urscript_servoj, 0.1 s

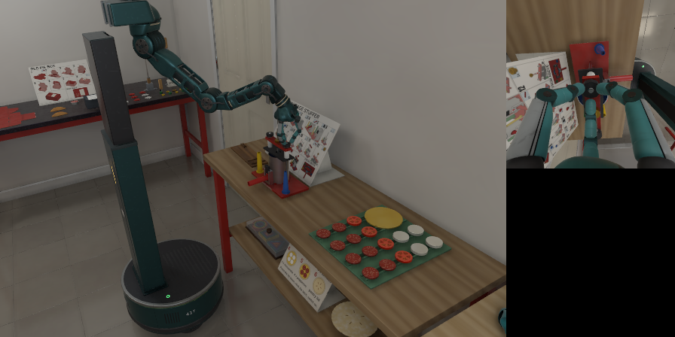R joints 48 43 71 9 -76 167, 478 -420 234, -1 0 -100, -82 57 1, 23, tips 0 -20 153, 17 10 153, -17 10 153. Torso joints 781. Base. Camera -345 -1714 906, 40 79 -46, 88 -48 -5
servoj([0.8402, 0.7504, 1.2438, 0.1544, -1.3190, 2.9168])
rq_move(215)
set_thumb([0.000, -0.020, 0.153])
set_index([0.017, 0.010, 0.153])
set_middle([-0.017, 0.010, 0.153])
set_torso([0.781])
set_base([0.000, 0.000, 0.0000])

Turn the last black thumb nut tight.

servoj([0.8871, 0.7879, 1.1737, 0.4059, -1.3944, 2.5312])
rq_move(216)
set_middle([-0.016, 0.010, 0.153])
set_base([0.000, 0.000, -0.0003])
